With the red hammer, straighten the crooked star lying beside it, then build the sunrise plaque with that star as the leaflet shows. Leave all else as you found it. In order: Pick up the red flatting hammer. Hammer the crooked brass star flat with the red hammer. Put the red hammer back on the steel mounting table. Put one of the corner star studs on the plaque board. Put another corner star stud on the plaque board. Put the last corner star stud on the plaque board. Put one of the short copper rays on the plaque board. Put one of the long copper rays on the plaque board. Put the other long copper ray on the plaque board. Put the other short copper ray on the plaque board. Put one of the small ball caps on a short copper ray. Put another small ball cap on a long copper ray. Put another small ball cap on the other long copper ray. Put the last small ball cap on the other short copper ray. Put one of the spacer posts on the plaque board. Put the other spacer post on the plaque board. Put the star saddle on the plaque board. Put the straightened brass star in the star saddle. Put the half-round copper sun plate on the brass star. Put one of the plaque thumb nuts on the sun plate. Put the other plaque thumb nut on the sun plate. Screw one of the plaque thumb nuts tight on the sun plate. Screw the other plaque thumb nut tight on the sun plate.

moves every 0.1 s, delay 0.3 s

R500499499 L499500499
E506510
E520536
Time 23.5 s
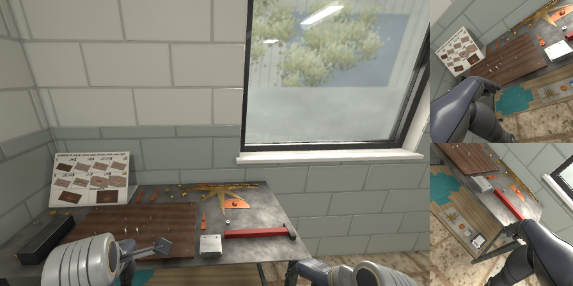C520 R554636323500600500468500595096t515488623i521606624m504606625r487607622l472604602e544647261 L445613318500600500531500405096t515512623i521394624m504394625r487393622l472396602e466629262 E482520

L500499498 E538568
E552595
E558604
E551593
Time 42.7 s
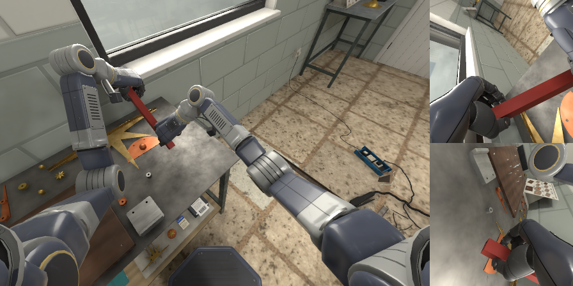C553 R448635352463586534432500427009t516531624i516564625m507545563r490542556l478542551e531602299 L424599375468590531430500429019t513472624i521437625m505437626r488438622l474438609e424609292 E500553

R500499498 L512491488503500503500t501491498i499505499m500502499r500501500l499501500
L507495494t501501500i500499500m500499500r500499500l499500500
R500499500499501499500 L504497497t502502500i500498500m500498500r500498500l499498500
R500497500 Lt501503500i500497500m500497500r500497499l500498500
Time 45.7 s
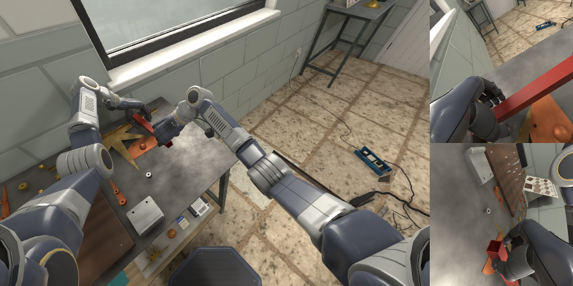C553 R448634351464586535431500428009t515530624i515563625m507545563r490543556l478542551e531603298 L416641382512599487430499428033t515477625i521429626m504429625r488429622l472426610e417594301 E500553

L500499498t503479492i499510496m501503498r500504498
Lt504468487i499516494m501507497r500506498
Lt503470487r501505499l500502499
L501489499503500503500t503469487i499518494m500509497l500504499
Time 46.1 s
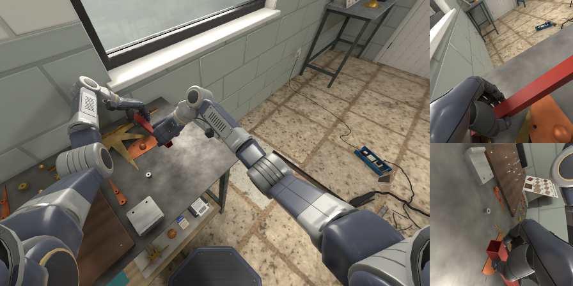C553 R448634351464586535431500428009t515530624i515563625m507545563r490543556l478542551e531603298 L416641382512599488430500428021t515471624i521435625m504434625r487435622l472435610e417594301 E500553

L501476499506500507500
R502499497 L504461498510500510500r500506498l501502500
L507449494512500512500l501502500
R503499496 L512445489513500513500
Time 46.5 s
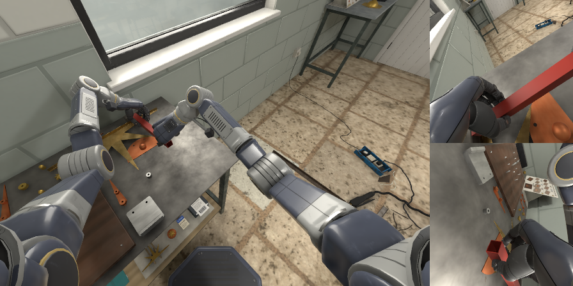C553 R448634351464586535431500428009t515530624i515563625m507545563r490543556l478542551e531603298 L415638382507599492430499429019t515470624i520436625m504435625r488435622l472436609e419597299 E500553

L517443485515500514500
R502499497500501500500 L523447480515500515500
R502499497 L527450475515500515500
L529456472514500514500
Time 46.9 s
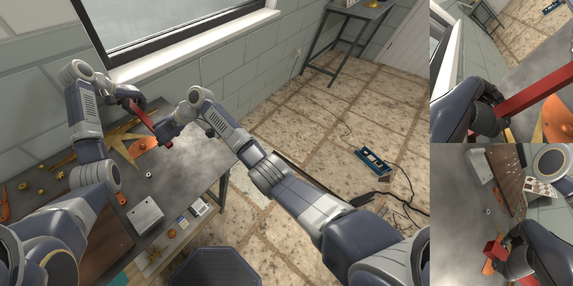C553 R448633351464586535431500428009t515530624i515563625m507545563r490543556l478542551e532604298 L418617379487598512430500429019t515470624i520436625m504436625r487436621l473436609e422606294 E500553

R501498498 L530463472513500513500
L528472474511500512500
R501499498 L524481477509500510500t503471489i500515495m500506498r500503499l499502500
L516489485506500506500t501486496i500507498m500503499r500501500l500501500
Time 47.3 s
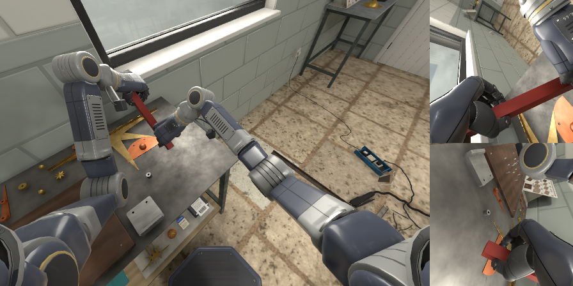C553 R449633350464586535430500428009t516530624i515563625m507545563r490543556l478542551e532604298 L429599369466588533430500429019t515470624i520436625m504436625r487436621l473436609e426612289 E500553

R500498499 L507494493t500501500i500499500m500499500r500499500l500499500
Lt500501500i500498500m500498500r500498500l500498500
Lt500502500i500497500m500497500r500497500l500497500
Lt500504500i500496500m500496500r500496500l500495500
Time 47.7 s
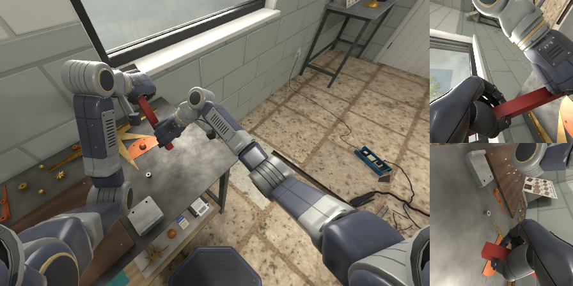C553 R449633350463586536430500428009t517530624i515563625m507545563r490543556l478542551e532605297 L434594364458581541430500429021t514472625i520436625m504435625r487435622l473436610e428615287 E500553

Lt500512500i500489500m500489500r500490500l500486500
Lt501510500i500491500m500492500r500491500l500489500
Ll500492499
Rt502533486
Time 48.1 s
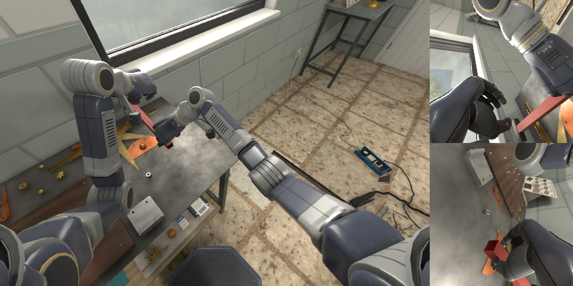C553 R448633350464586535430500429009t517530624i515563625m507545563r490543556l478542551e532604298 L435594363458581541430500429032t514477625i520430625m504429625r487430621l473429610e428615287 E500553

Lm500499500
hold
Li501500500
Lt500499500
hold
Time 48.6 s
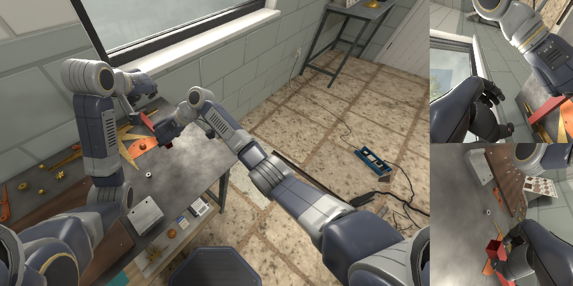C553 R448633350464586535430500429009t517530624i515563625m507545563r490543556l478542551e532604298 L435594363458581541430500429044t515483624i521424625m504424625r487424621l473421609e428615287 E500553

Rt501533486
L498505503498500498500
L493514509494501495500
L487524517490502491500
L482533524487503487500
L479539528485503485500
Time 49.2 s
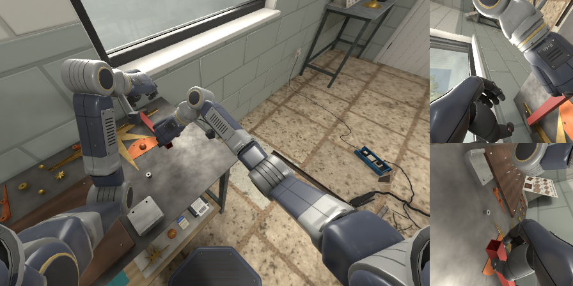C553 R448633350464586536430500429009t517530624i515563625m507545563r490543556l478542551e532604298 L433597366461584537429499429044t515483624i521424625m504424625r487424621l473421609e427614288 E500553

L478541529484503485500
L481539525485503486500
L485537520487502487500
Rt500532486 L488536515488502488500
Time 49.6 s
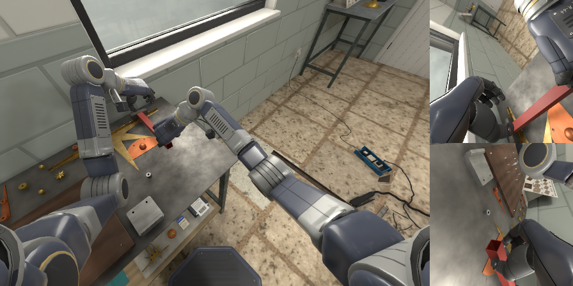C553 R448633350464586535430500429009t517530624i515563625m507545563r490543556l478542551e532604298 L425614377482597518426499433044t515482624i521424625m504424625r487424621l473421609e424609292 E500553

L492534510489501489500
L495533506490500490500
L497529503491500492500
L499523501493500494500t500499500i500501500r500501500l500502500
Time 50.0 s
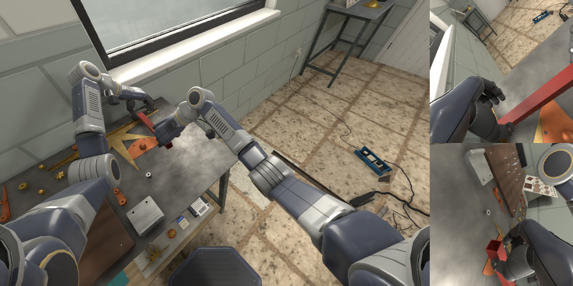C553 R449633350464586535430500429009t517530624i515563625m507545563r490543556l478542551e532604298 L420631383501600498424500435044t515482624i521424625m504424625r487424621l473421609e420598299 E500553

L500514499496500497500t500491500i500509500m500508500r500509500l500510500
Lt500488500i500512500m500511500r500512500l500513500
Lt500488500i500512500m500511500r500512500l500513500
Lt500489500i500510500m500511500l500505500
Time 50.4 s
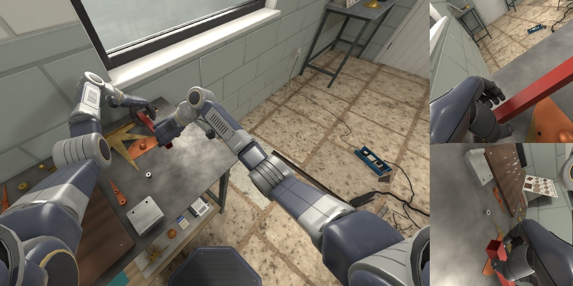C553 R449633350464586535430500429009t517530624i515564625m507545563r490543556l478542551e532604297 L419641385511598487424500435039t515480624i521426625m504425625r487426622l473424609e417586305 E500553

L502499497t500494498i499504499m500501500r500501500l500503500
Rt499532486i506468485 Lt502481493i499509496m500502498r501504499
Lt503469486i499514493m501504496r501505498
Lt504468486i499516494m501506497
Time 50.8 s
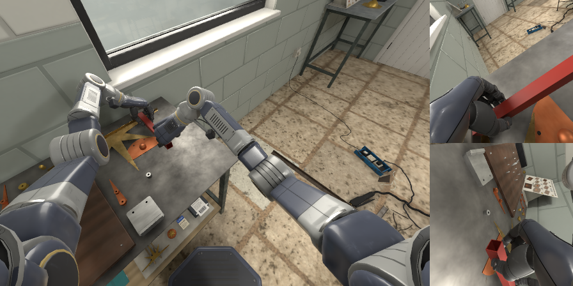C553 R448633350464586535430500429009t517530624i515564625m507545563r490543556l478542551e532604297 L419641385511599487424500435021t515472625i521436626m504436626r487435622l473435609e417586305 E500553

Lt503468487i499517495m501508498l500502500
Li499518494m500508498
L502497498
L502496498
Ll500502500
Rt499530488i505470486
Rt499515495i503485495
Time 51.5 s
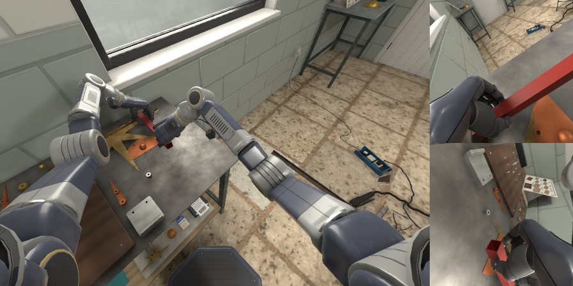C553 R449633350464586535430500429009t516530624i516564625m507545563r490543556l478542551e532604297 L419641384511599487424500435019t515470624i520436625m504436625r487435622l473436609e417586305 E500553

Rt500499500i499500500 Li500517494l501503499
Rt500498500i499501500
Rt499498500i499503500
R501499498500500500500t499497500i500504500
Rt499494500i500506500m500499503r500499502l500499502
Ri500504500m500499507r500497504l501498503
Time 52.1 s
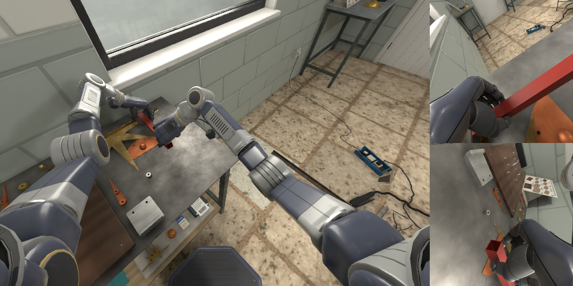C553 R449633350464586535430500429013t517527624i515566625m507545563r490543556l478542551e532604297 L419641384511599487424500435019t515470624i521436625m504436625r487436622l473437609e418586305 E500553

Rt499496500m500499508r500498507l501498505 L501496497
Rt499500500m500500506l500500504
Rm500500505r500500504l500500502
R501501500500503500500m500500502l500500502
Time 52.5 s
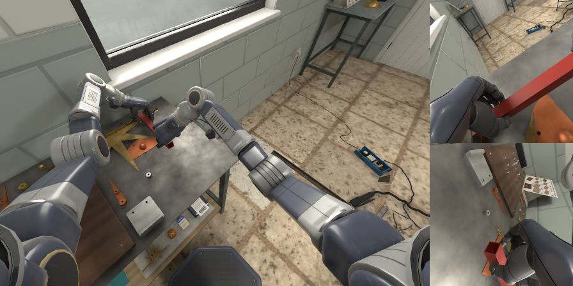C553 R449633350464587535430500429021t516521624i515571625m507543569r490540560l479540554e532604297 L420641384511599487424500435019t515470624i521436625m504436625r487436622l473437609e418586305 E500553

R499505501499508500500t500502500i500499500m500500502r500500503l501499503
R498505501500508500500t500505500i500495500
Rt500505500
Rt499500500i500495500
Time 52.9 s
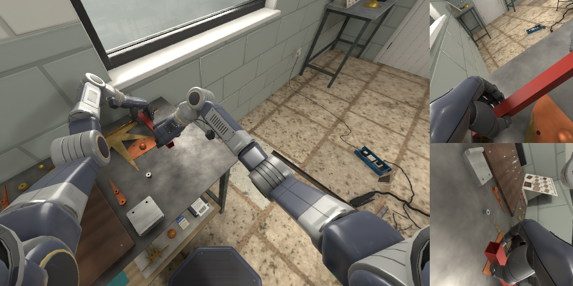C553 R448634350466587536426500433020t515522624i515571625m507543573r490540565l479539558e532605297 L419641384511599487424500435019t516470624i521436625m504436625r488436622l473437609e418586305 E500553

Ri500495500
Ri500495500
Ri500494500
Ri500494500
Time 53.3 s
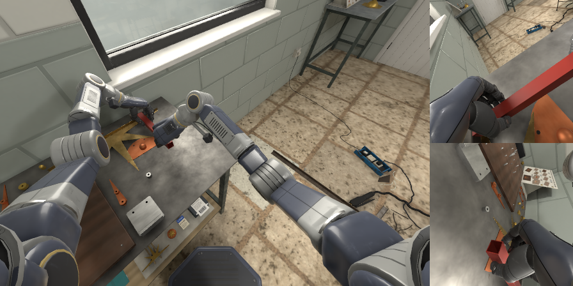C553 R448635351468587538424500435016t515523625i515565626m507543574r490541566l479539560e532606296 L419641384511599487424500435019t516470624i521436625m504436625r488436622l473437609e418586305 E500553

Ri501494500
Rt501509498i501493497r500500499
Rt502523494i503482492m500500498r500500497l500500498
Rt504535488i506472486m500500497
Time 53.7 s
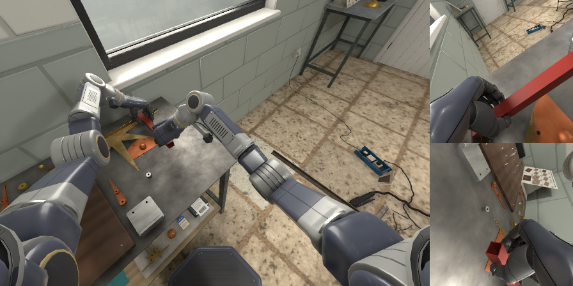C553 R448635351468587538424500435015t515522625i516559626m507543574r490541566l479539560e532606296 L419641384511599487424500435019t516470624i521436625m504436625r488436622l473437609e418586305 E500553

Rt504536487i506470484m500500497r500500497l501500497
Ri506469484m500500497r500500497
Rm500500497r500500497l501501497
Rm500500497r500500497 L501490498502500502500
Rm500500497r500500497l500500498 L501480498506499504500
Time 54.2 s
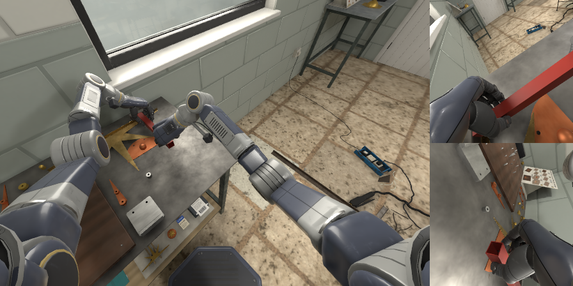C553 R448635351468587538424500435011t515525624i516559625m507543571r490541563l479539557e532606296 L419641384511599487424500435019t516470624i521436625m504436625r488436622l473437609e418586305 E500553

R502499498500499500500m500500497l500500498 L502471497509499506500
R502499497m500500497r500501497l500500498 L503461494510499509500
R502499497500498500500 L504455491511498510500l500501500
R502500497500498500500m500501497l500501499 L508452487513497511500
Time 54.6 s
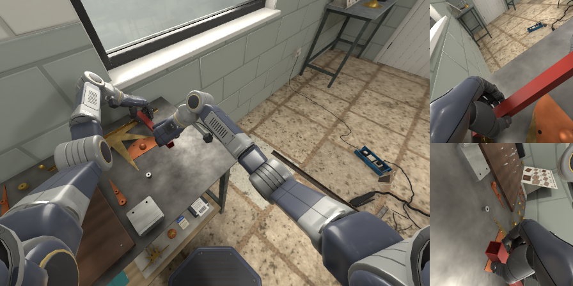C553 R448635351468587538424500435011t515525624i516559625m507544567r490540560l479540554e533606296 L419637384507599492424500435019t516470624i521436625m504436625r488436622l473437609e419595301 E500553

R502500498500498500500 L512451482515497513500
R502499498500497500500r499501499l500501499 L518451477516498514500
R501498497500497500500 L522453473515497515500
R501498497500498500500 L525459471514497514500
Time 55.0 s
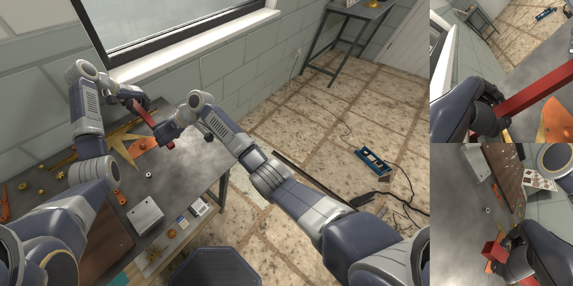C553 R448635350466587537426500433011t515525624i516559625m507544564r490541557l479540552e533606296 L420620381491599511426500433019t516470624i521436625m504436625r488437621l473437609e422606294 E500553

R501499498500498500500 L526466470514498513500
R501499499500498500500 L525474473512499511500
L522484478509499509500t502473490i499515495m500505498r500503499
L515491486505499506500t500488497i500506498m500502499r500501500l500501500
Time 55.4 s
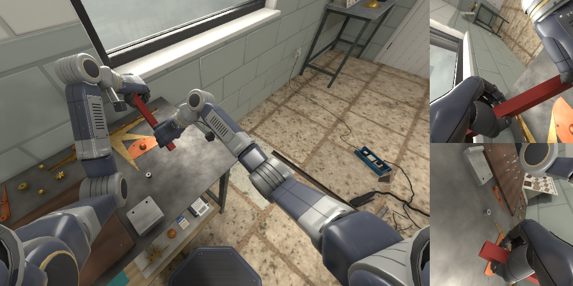C553 R448635349465587535428500430011t515525624i516559625m507545563r490542556l478541551e532605297 L428602370469590532429500430019t516470624i521436625m504436625r488437621l473437609e426614288 E500553

L508495493t501500500i500499500m500499500r500499500l500499500
Lt501502500i500498500m500498500r500498500l500498500
Lt501502500i500497500m500497500r500497500l500497500
Lt500508500i500493500m500493500r500493500l500490500
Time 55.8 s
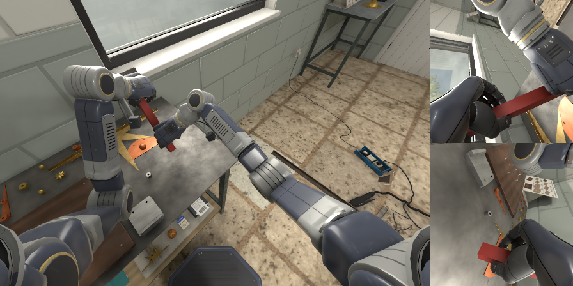C553 R448635349463586536430500429012t515525625i516558625m507545563r490542556l479541551e532606297 L434597364458581542430500429021t515471625i521436625m504435625r487436622l473437609e428617285 E500553

Lt500511500i500490500m500490500r500489500l500488500
Ll500489500
hold
Lt499502500
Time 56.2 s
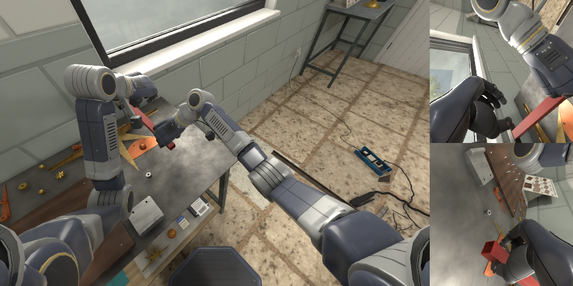C553 R448635350465587535429500429011t514525624i517558625m507545563r490542556l478541551e532605297 L435596363459581541430500429031t516476625i521430625m504430625r487431621l473430609e428616285 E500553

Rt506535486r500501499l500501500
Lm500500501
hold
hold
L496507504497500497500
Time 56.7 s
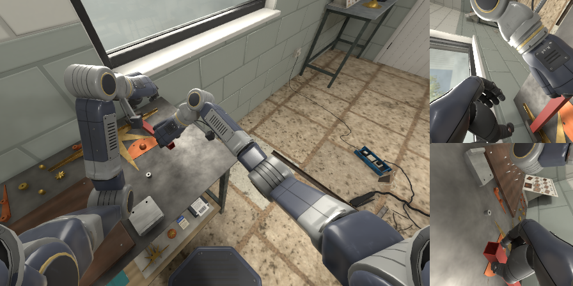C553 R448635350464587535429499429011t514525624i516558625m507545563r490543556l478542551e532605297 L435596363459581541430500429044t515483624i521424625m504424625r487423621l473422609e428616285 E500553

L489516510494499493500
L482526517490499489500
L478534521487499486500
L475538523485499485500
L475539523485499484500
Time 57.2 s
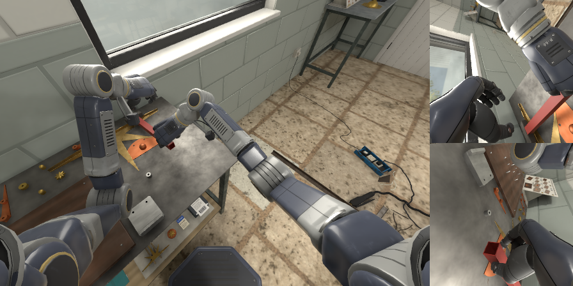C553 R448635350464587535429499429011t514525624i516558625m507545563r490543556l478542551e532605297 L431603368467588533430500428044t515483624i521424625m504424626r487423621l473422609e427616286 E500553

L477541521485498484500
L481543518485498484500
L487543512487499485500
Rt507535486i505470484 L493539507489500487500
